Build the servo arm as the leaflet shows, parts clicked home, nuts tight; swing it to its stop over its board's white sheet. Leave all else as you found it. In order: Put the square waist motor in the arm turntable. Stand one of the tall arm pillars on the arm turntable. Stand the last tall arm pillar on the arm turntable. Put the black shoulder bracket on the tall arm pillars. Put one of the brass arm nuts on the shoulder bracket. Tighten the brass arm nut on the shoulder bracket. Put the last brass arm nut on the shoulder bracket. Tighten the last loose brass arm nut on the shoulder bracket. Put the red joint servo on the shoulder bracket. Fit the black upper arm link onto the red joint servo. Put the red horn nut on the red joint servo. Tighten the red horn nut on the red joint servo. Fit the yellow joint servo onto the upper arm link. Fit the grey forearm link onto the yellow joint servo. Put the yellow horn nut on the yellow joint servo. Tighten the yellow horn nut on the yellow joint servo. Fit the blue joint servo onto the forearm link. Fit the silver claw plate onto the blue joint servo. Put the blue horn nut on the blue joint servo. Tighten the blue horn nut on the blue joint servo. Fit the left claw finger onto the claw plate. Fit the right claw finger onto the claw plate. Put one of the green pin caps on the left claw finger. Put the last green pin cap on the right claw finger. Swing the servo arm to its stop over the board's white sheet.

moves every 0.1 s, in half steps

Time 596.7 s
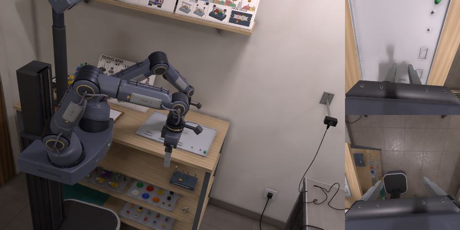C531 R522696496500600500476500403110e444626497 L548762653500600501466501406030e502652615

L574518426498504499500
L573518428
L576518424500502500500
L572518426
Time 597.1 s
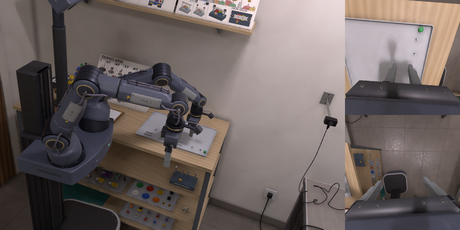C531 R522696496500600500476500403110e444626497 L564767637500600500464500407030e507663607

L571518423500502497500
L569520427500502497500
L555524441498502499500
L536528460
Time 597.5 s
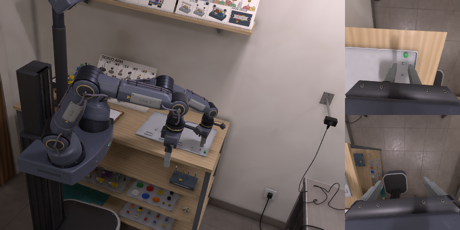C531 R522696496500600500476500403110e444626497 L579771621500600500463500407030e511677603

L519522479e509544494
L505514494e504524495
L500506500
hold
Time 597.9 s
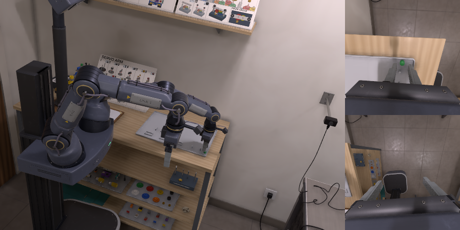C531 R522696496500600500476500403110e444626497 L581775619500600500463500407030e512682602

hold
hold
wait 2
L496498502
hold
